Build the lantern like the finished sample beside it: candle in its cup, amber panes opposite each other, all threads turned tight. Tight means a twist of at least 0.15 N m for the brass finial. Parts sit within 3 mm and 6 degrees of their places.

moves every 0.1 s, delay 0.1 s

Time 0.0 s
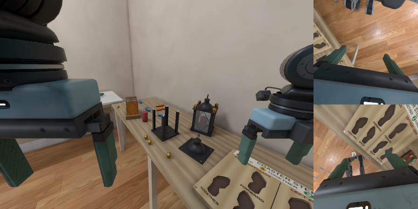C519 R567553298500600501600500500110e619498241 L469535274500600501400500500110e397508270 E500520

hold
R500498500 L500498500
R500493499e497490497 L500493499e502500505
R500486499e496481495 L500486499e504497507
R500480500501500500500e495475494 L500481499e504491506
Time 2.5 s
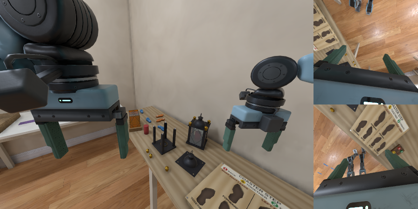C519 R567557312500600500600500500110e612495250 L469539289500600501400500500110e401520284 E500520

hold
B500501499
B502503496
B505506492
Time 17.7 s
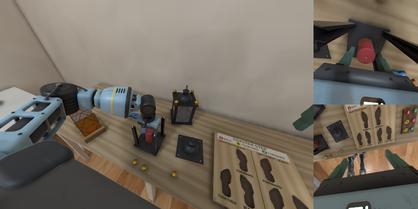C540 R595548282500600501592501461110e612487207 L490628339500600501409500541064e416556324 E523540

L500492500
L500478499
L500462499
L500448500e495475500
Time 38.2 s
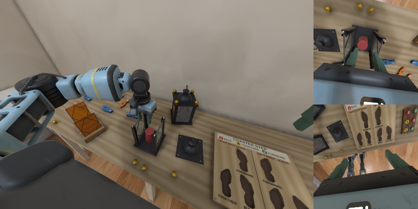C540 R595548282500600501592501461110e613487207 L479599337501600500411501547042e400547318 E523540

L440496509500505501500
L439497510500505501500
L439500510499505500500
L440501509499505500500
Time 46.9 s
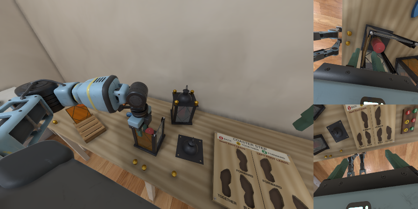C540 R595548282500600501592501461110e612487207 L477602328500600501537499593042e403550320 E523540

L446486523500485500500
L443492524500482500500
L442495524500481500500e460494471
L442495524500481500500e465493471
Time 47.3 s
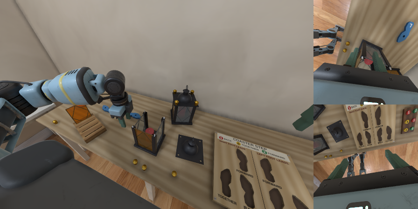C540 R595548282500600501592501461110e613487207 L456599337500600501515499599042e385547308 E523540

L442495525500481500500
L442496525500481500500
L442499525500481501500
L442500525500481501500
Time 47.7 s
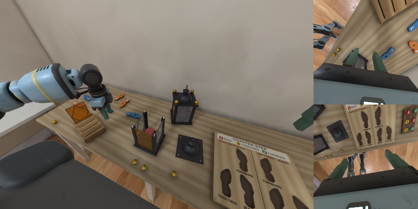C540 R595548282500600501592501461110e613487207 L431597348500600501486499599042e373546297 E523540

L442501524500481500500
L442502524500480500500
L442504524500480501500
L443505525500481501500
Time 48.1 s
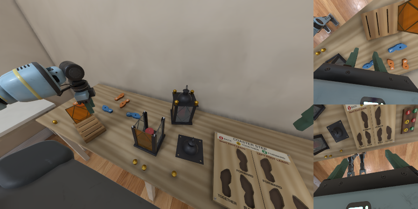C540 R595548282500600501592501461110e612487207 L406598358501600500458500591042e369546291 E523540

L442505525500481501500
L443504524501481501500
L445505523501482501500e505497508
L449505522501483501500e509498512
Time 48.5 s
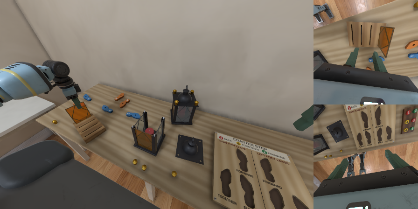C540 R595548282500600501592501461110e613487207 L379600370501600500432500573042e370546292 E523540

L461502518501487501500
L476503511500492501500
L489501506500496501500
hold
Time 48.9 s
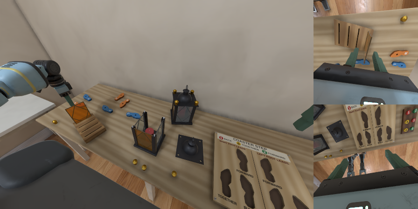C540 R595548282500600501592501461110e612487207 L369601374500600500424500565042e373547297 E523540

hold
hold
L502507505500501500486
L503514509500502500500
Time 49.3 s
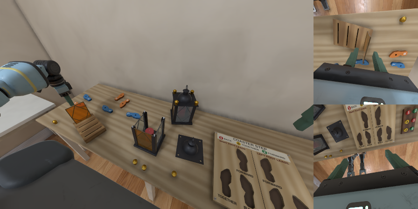C540 R595548282500600501592501461110e612487207 L370602375500600500424500565040e374547298 E523540

L503519508
L502520504
L501520501
L500517500
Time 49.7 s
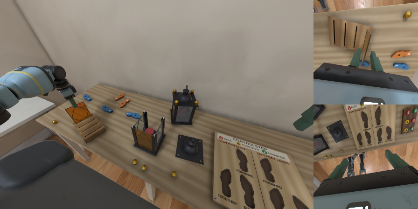C540 R595548282500600501592501461110e612487207 L371611377500600500425500566028e376549300 E523540

L500510500
hold
L500500500
hold
L499500500500500500472
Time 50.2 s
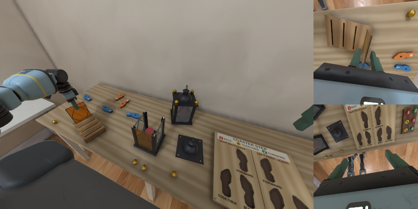C540 R595548282500600501592501461110e612487207 L371613377500600500425500566028e377550300 E523540

hold
hold
hold
hold
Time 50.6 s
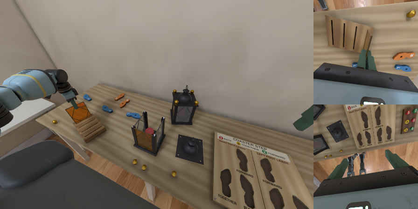C540 R595548282500600501592501461110e612487207 L371613377500600499425501566003e377550301 E523540

hold
L500498501
L500485501
L502470500501501500500
L514461498501502500500
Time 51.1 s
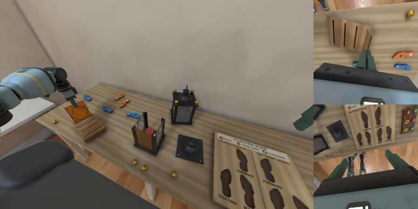C540 R595548282500600501592501461110e612487207 L372605376500600500426501567003e376549300 E523540

L530459495501505500500
L544464493500511499500
L553471491499515498500
L557476490499518498500e502493502
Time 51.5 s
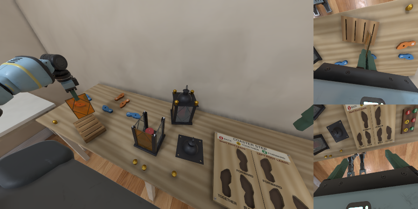C540 R595548282500600501592501461110e612487207 L388592374501600500436501577003e374545298 E523540

L558477490499518498500e506491507
L558476490499518497500
L557476490499518497500
L557476490500518497500
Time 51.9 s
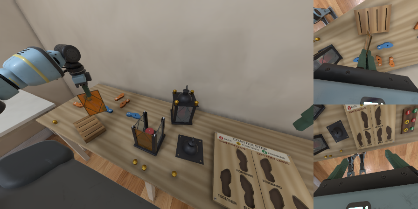C540 R595548282500600500592500461110e612487207 L412582369504600499459503591003e378543302 E523540

L557476490500518498500
L557476490500518498500
L558476490500518498500
L557476490500518497500e526489519
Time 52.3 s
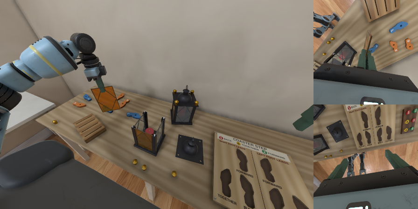C540 R595548282500600500592500461110e612487207 L437572365506600498485503599003e387540309 E523540

L557476490500518497500e529487519
L557476490501518497500e532488519
L558479489501518498500e536489519
L558485489501518497500e538491518
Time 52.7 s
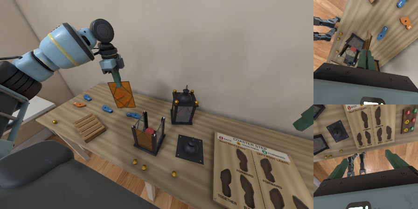C540 R595548282500600500592500461110e612487207 L461562360508600497512502599003e400535318 E523540

L559494489501517497500e537493515
L558503490501517497500
L554508491501516498500
L540512493500511498500
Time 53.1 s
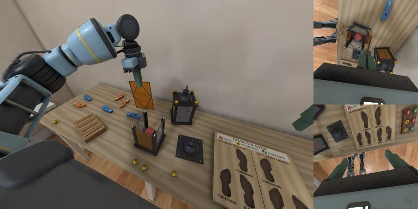C540 R595549282500600500592500461110e612487207 L488563355511599495539500592003e416534324 E523540

L525513495500505499500
L510508498
L502503499
hold
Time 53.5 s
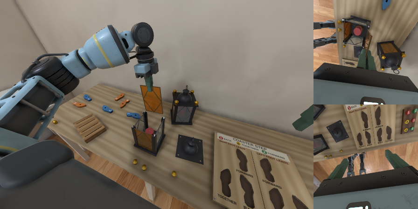C540 R595548282500600501592500461110e612487207 L493566354511599495541500591003e421536325 E523540

hold
L501509499
L500517499501501500500
L498515500
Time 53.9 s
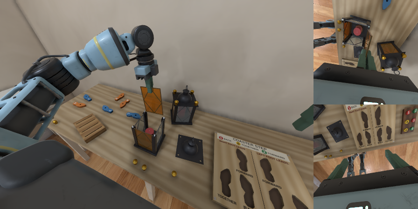C540 R595549282500600501592501461110e612487207 L493571354511599496542499591003e420538325 E523540

L496507501
L500506499501500502500
L504510498502500504500
L507515497503500507500
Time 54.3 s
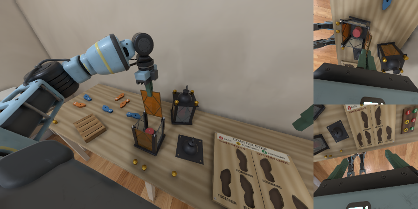C540 R595548282500600501592501461110e613487207 L493574354509600497542499591003e420539325 E523540

L508518497503500507500e511500502
L507524497503500506500
L505529498502500504500
L502535498
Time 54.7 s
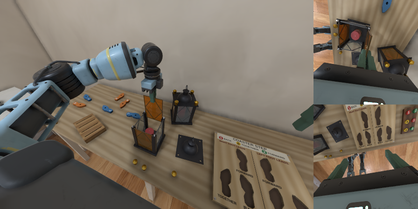C540 R595548282500600501592501461110e612487207 L496586353500600501542499591003e425542326 E523540

L501537499
L500538500
L500538500e499515500
L500536499
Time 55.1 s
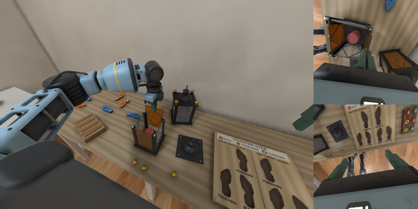C540 R595548282500600500592501461110e612487207 L496602352500600501542499591003e424549326 E523540

L500531500
L500523500
L500515500
L500507499
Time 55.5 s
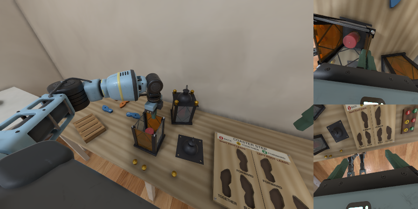C540 R595548282500600501592501461110e612487207 L497611352500600501542499591003e424554326 E523540

hold
hold
hold
L499502500500500500523
hold
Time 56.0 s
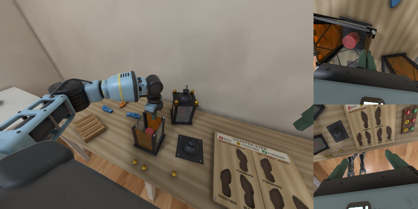C540 R595548282500600501592501461110e612487207 L496611352500600501542499591011e424554326 E523540

hold
hold
L501492500
L501479500
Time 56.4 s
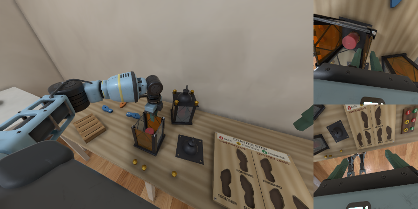C540 R595548282500600501592501461110e612487207 L496612352500600501542499591026e424554326 E523540

L510471496500505500504
L525471488499513500500
L539477481499523500500e533487504
L548485478500532500500e542489503
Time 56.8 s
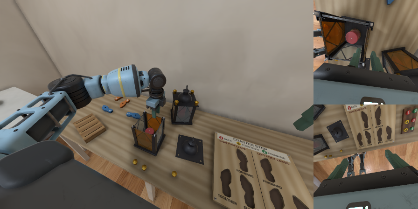C540 R595548282500600501592500461110e613487207 L504600349500600501553499585030e432549327 E523540

L552495476500537500500e546495500
L551505475499538500500e547502497
L550514476500539500500e546506494
L547523477500539500500e545511492
